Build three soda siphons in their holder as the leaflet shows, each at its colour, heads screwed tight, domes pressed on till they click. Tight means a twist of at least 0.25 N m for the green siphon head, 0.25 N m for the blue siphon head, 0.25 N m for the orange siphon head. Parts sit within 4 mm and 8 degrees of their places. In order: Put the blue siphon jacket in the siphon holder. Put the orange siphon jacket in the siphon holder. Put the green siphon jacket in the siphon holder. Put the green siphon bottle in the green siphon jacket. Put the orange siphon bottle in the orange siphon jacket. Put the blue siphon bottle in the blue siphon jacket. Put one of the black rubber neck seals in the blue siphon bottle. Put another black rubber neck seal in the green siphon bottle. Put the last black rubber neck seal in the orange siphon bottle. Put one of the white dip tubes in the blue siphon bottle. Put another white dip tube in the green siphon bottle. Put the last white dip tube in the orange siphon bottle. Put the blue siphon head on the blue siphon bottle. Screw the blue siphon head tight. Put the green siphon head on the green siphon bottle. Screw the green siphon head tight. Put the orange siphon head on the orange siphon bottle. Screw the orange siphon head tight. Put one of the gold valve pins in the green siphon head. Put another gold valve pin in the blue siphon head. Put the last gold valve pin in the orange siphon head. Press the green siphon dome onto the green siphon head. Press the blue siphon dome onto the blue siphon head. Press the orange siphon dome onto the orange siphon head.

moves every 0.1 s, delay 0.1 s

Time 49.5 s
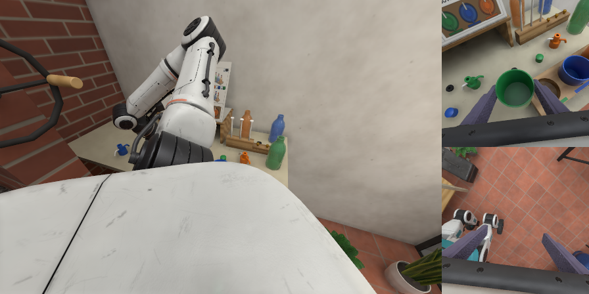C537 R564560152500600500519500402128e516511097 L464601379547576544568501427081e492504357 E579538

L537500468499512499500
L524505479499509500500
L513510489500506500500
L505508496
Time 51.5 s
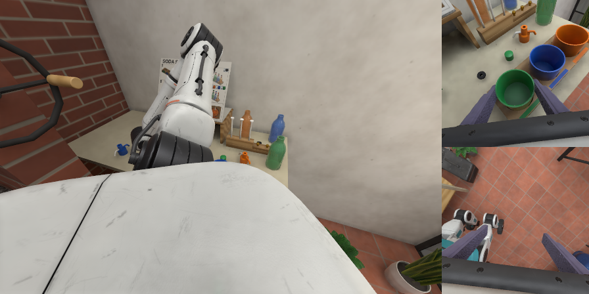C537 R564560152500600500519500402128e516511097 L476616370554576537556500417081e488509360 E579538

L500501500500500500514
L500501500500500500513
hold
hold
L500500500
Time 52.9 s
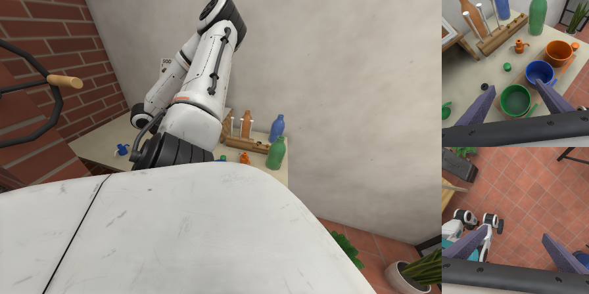C537 R564560152500600500519500402128e516511097 L482599370554579530547500412094e503497351 E579538

L553488506498521508500
L554489506498522508500
L553489506498523509500
L552488506499524509500
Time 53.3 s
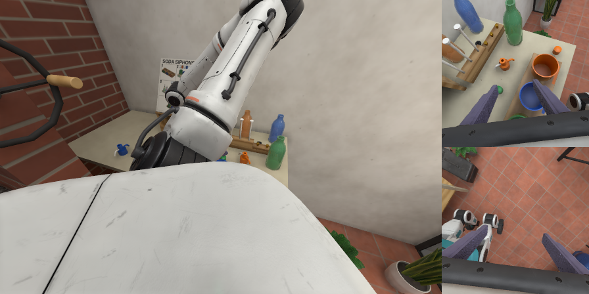C537 R564560152500600500519500402128e516511097 L505594372550586510518501402071e523491335 E579538

L552488506500524509500
L552488507502524509500
L552488508503524509500
L552488509503523508500
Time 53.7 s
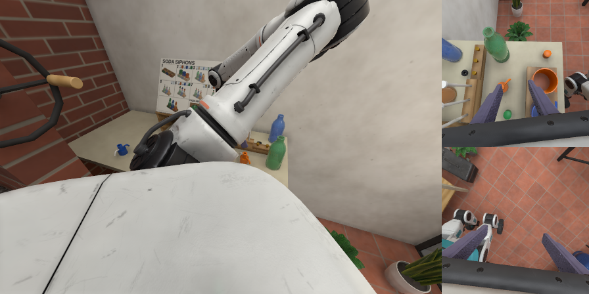C537 R564560152500600500519500402128e516511097 L528589375536593493481500402060e538494321 E579538

L552488509503521507500
L551489509504520506500
L547490509504517505500e507509497
L540491508503513504500
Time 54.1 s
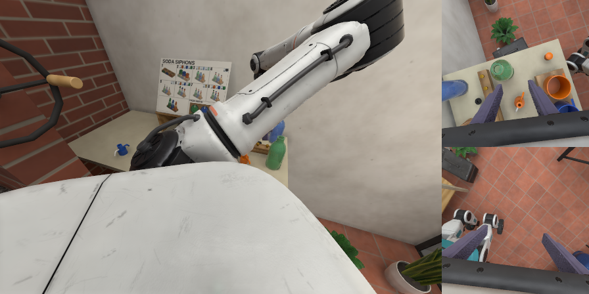C537 R564560152500600500519500402128e516511097 L554583379519597488446500416060e546501315 E579538

L528496506502509502500
L516505503502507501500
L507507502
L502504501
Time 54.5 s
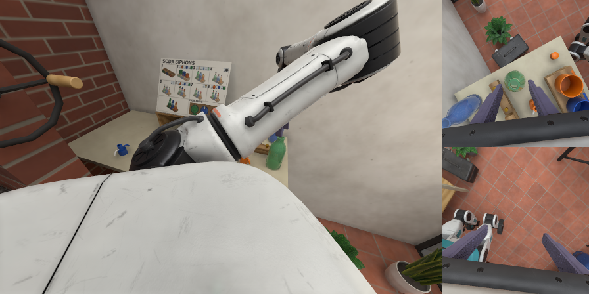C537 R564560152500600500519500402128e516511097 L564583381513598488436500423060e548504315 E579538

hold
L500500500500501500500
hold
L500500500500500500500
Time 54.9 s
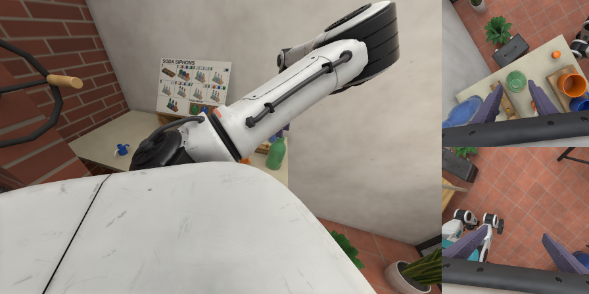C537 R564560152500600500519500402128e516511097 L565583382514598489435500424060e548504315 E579538

L499506500
L500515500
L501521500
L500522500
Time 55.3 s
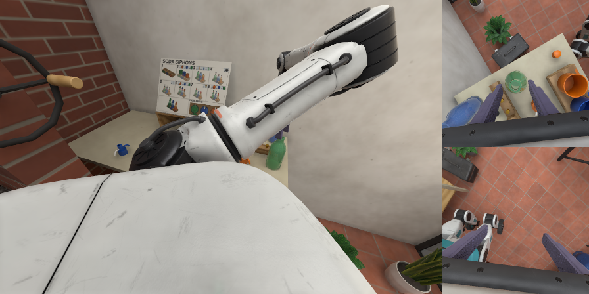C537 R564560152500600500519500402128e516511097 L565588381514598489435500424060e549507316 E579538

L499516500
L500507500
hold
hold
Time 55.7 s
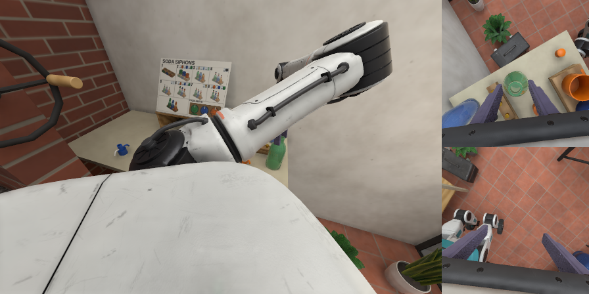C537 R564560152500600500519500402128e516511097 L565593381514598489435500424060e550509316 E579538

L500499500500500500460
L500500500500500500460
L500500500500500500460
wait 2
L500500500500500500474
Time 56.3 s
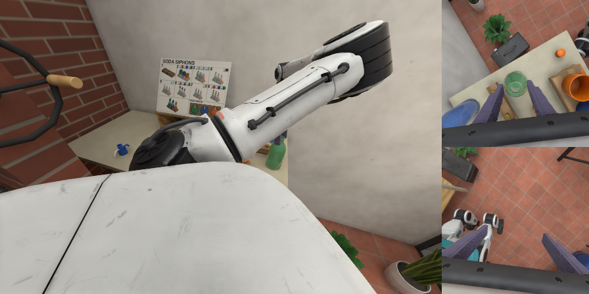C537 R564560152500600500519500402128e516511097 L565593381514598489435500424032e550509316 E579538

hold
hold
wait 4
L500490500
L498478500
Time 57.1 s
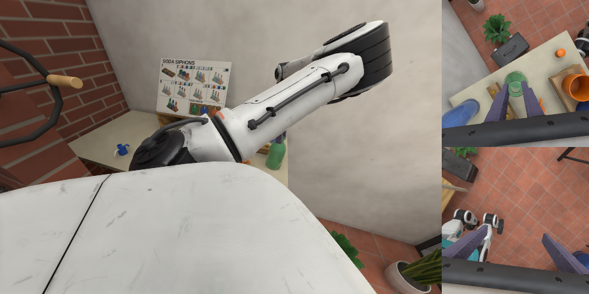C537 R564560152500600500519500402128e516511097 L565592381513598489435500424029e549508316 E579538

L493463499
L485455498
L471457496
L458466494
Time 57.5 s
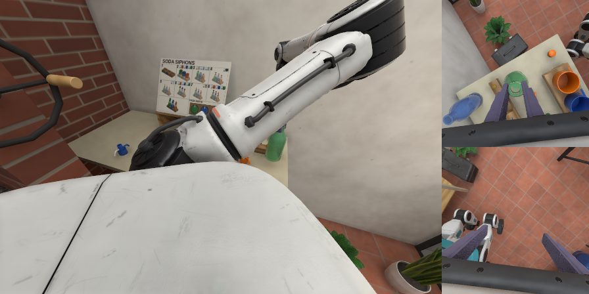C537 R564560152500600500519500402128e516511097 L560577381514598489435501424029e547502314 E579538

L449478492e486476494
L444488491e486479497
L442493491e486483500
L441494491e485484503
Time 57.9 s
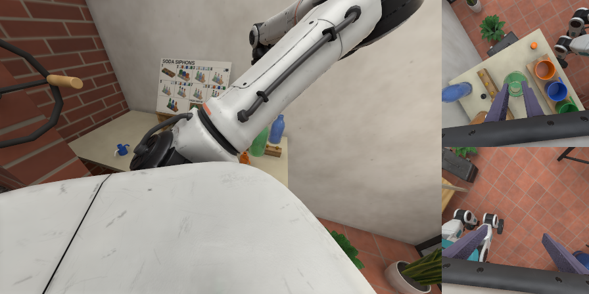C537 R564560152500600500519500402128e516511097 L537568377514598489435501424029e541492312 E579538

L441495491e484485505
L441495492e482486508
L442495492e480487510
L442494492e478487511
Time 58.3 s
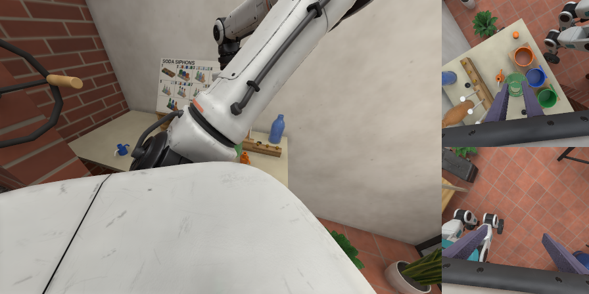C537 R564560152500600500519500402128e516511097 L508565373514598489435501424029e531483315 E579538

L441494491e476487513
L442495491e475488514
L449496493e476491513
L459497495e480494511
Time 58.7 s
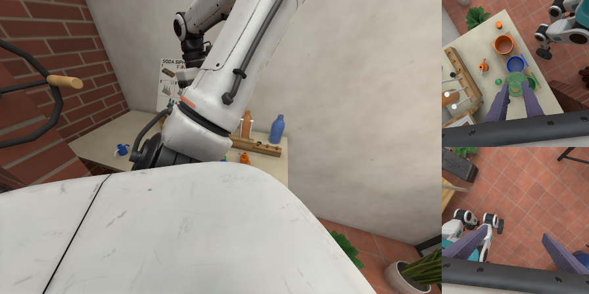C537 R564560152500600500519500402128e516511097 L486564370514598489435501424029e523479319 E579538

L473503497e487498509
L486508499e494500506
L495506499
L499502500
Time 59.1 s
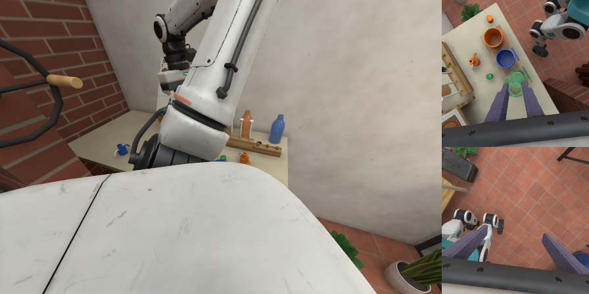C537 R564560152500600500519500402128e516511097 L475565368514598489435500424029e516477324 E579538

hold
hold
L500507500
L500515500500500501500
L500515500
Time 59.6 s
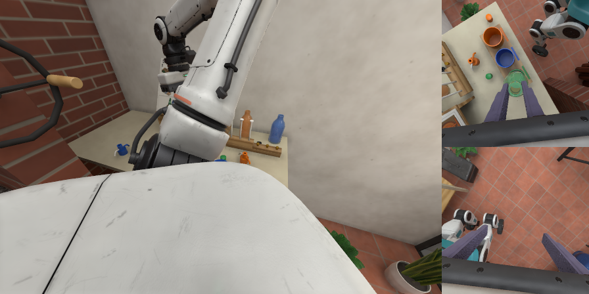C537 R564560152500600500519500402128e516511097 L475568368513598489435500424029e516478325 E579538

L501512500
L501513500
L500518500
L500527500
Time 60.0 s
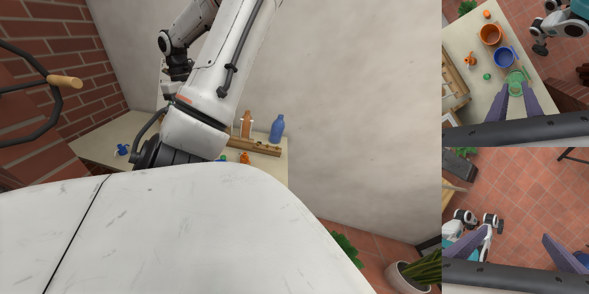C537 R564560152500600500519500402128e516511097 L476574368513599489435500424029e516479327 E579538

L500534500
L500530500
L500521500
L500510500
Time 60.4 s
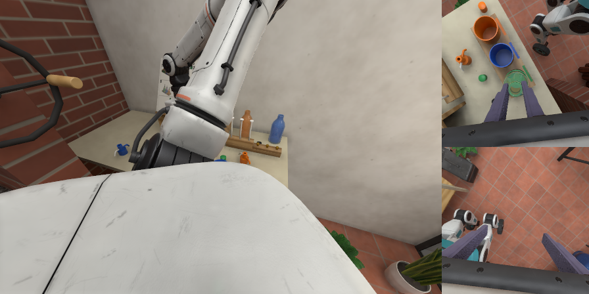C537 R564560152500600500519500402128e516511097 L476587368513599489435500424029e515483332 E579538

hold
L500500500
hold
L500500500500500500515
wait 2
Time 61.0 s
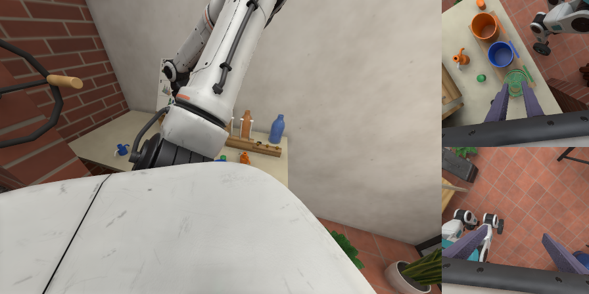C537 R564560152500600500519500402128e516511097 L476589368513599489435500424029e515483334 E579538

hold
hold
hold
L500499500
L500491500e499495494
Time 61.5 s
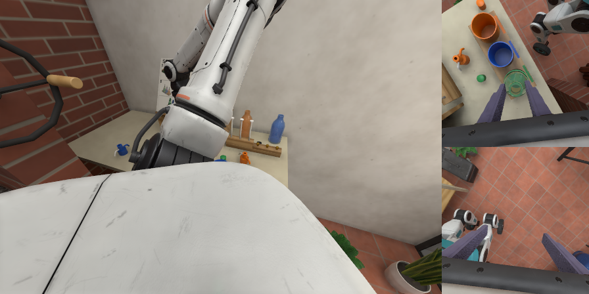C537 R564560152500600500519500402128e516511097 L476589368513599489435500424044e515483334 E579538

L500481501500499500500
L503473503499495499500
L508472508498490497516
L517482518498486496500
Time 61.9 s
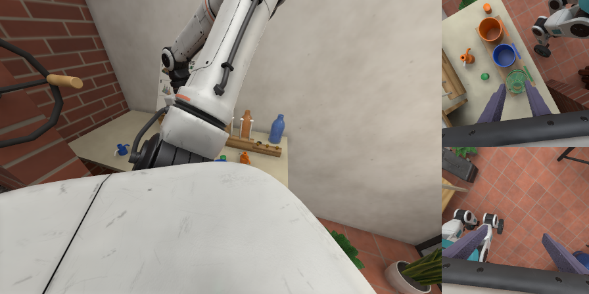C537 R564560152500600500519500402128e516511097 L477579370516598489441500419044e515481330 E579538

L526493529497482496500
L533499538497477494500
L537502544497473492500
L539502546498470491500e496511515
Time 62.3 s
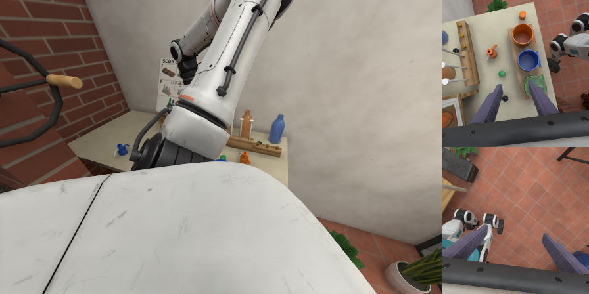C537 R564560152500600500519500402128e516511097 L489577383525596491466500406060e516485334 E579538

L539502547500468491500
L539502548501467490500
L539502549502466490500
L538502550503466490500
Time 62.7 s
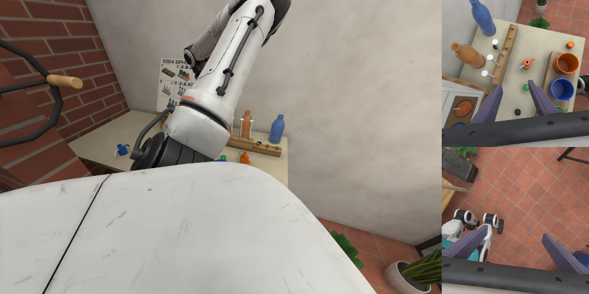C537 R564560152500600500519500402128e516511097 L506578404539592505514499401060e516490340 E579538

L537501550505467491500
L536501550506467491500
L535500551506468492500
L534501550506470494500
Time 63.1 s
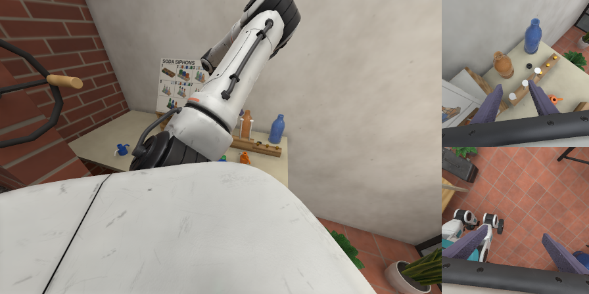C537 R564560152500600500519500402128e516511097 L522579426542585531560499420060e522495340 E579538

L533501548507473495500
L529501542507478496500
L523502535506483497500
L515506523504488498500
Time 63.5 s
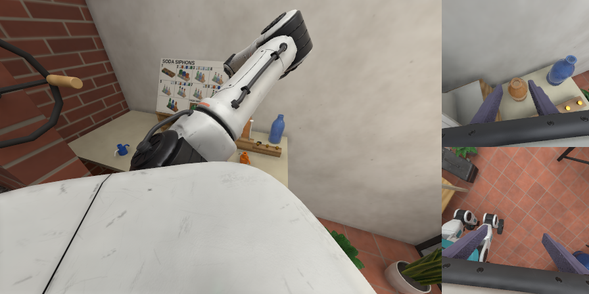C537 R564560152500600500519500402128e516511097 L537580447531579553586500449060e532507340 E579538

L506509512503492499500
L502506505502495499500
hold
hold
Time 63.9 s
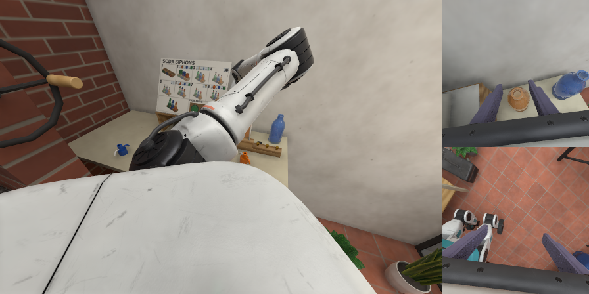C537 R564560152500600500519500402128e516511097 L539582450528577558590500457060e534510340 E579538

L499500500
L499502500
L499510499
L499520497501501501500
L500523498e499504503
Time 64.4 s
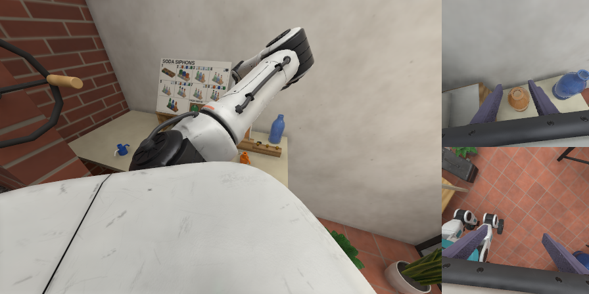C537 R564560152500600500519500402128e516511097 L539584450528577558590500457060e534511340 E579538

L500520499500500500500e498505504
L499511500
hold
hold
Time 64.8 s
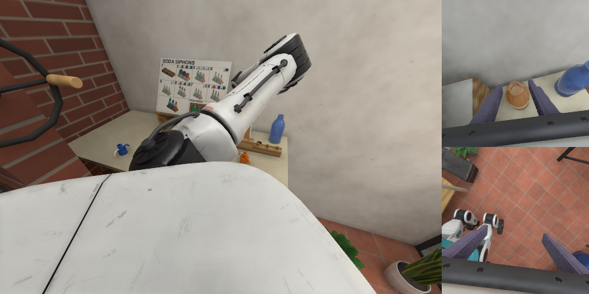C537 R564560152500600500519500402128e516511097 L539592449528577558590500456060e534513341 E579538

L501500499500500500460
L501500500500500500460
L500500500500500500460
hold
hold
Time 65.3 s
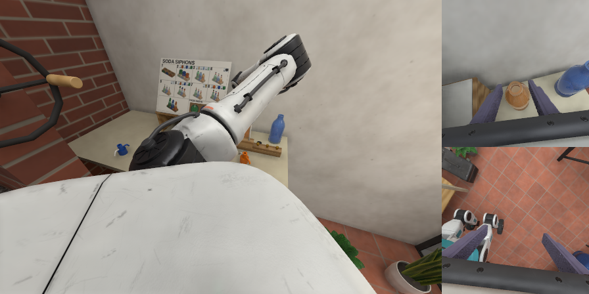C537 R564560152500600500519500402128e516511097 L539592449528577558590500456060e534513341 E579538

L500500500500500500471
hold
hold
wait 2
L500490500500501500500
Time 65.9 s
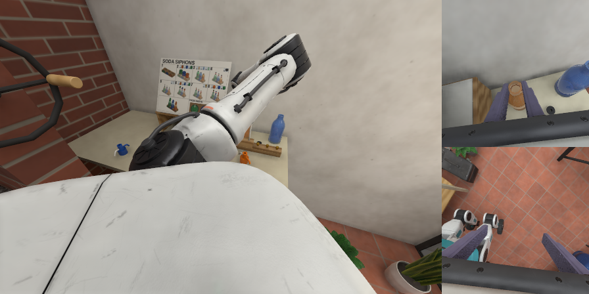C537 R564560152500600500519500402128e516511097 L539592449528577558590500456029e534513341 E579538

L501479500500502500500
L502464499500505500500
L502453499500509500500
L502445499500512500500
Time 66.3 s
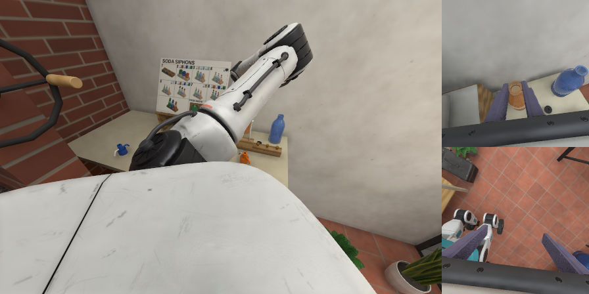C537 R564560152500600500519500402128e516511097 L539577449532577555586500449029e531507340 E579538

L501443499501513500500
L502443499501514499500
L502443498501515499500
L502444494501517500500
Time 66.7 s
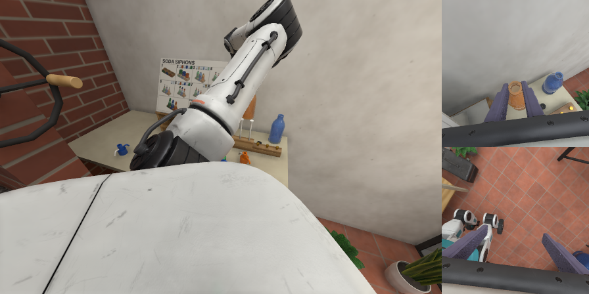C537 R564560152500600500519500402128e516511097 L540552448544577547573500432029e522498342 E579538

L501447487501520500500
L498460474500522500500
L496476461500522499500
L495492451501522499500
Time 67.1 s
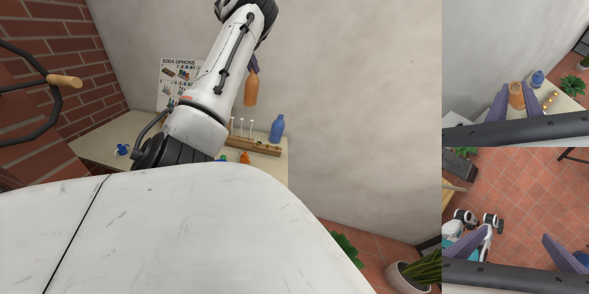C537 R564560152500600500519500402128e516511097 L540536439555577533551500414029e513493344 E579538

L493505443500521500500
L492513440499520500500e502477475
L492515441499520500500
L491516441499520501500
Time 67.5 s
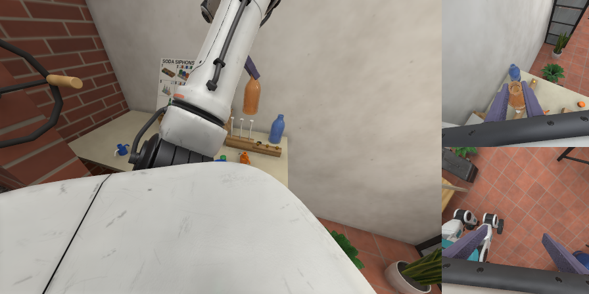C537 R564560152500600500519500402128e516511097 L536539412564576513519501402029e513480331 E579538

L491517440499519501500
L491517440499518500500
L491516441500518500500e500488479
L490516441500517501500e500488478
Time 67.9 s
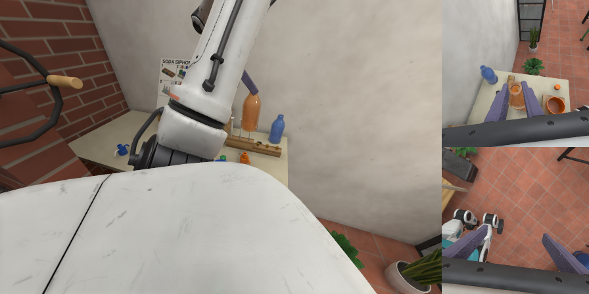C537 R564560152500600500519500402128e516511097 L532545389565576497494501400029e514476324 E579538

L490517441499517501500e501490478
L490517441499516501500e501492479
L490518443499515501500e502493479
L491522452499513501500
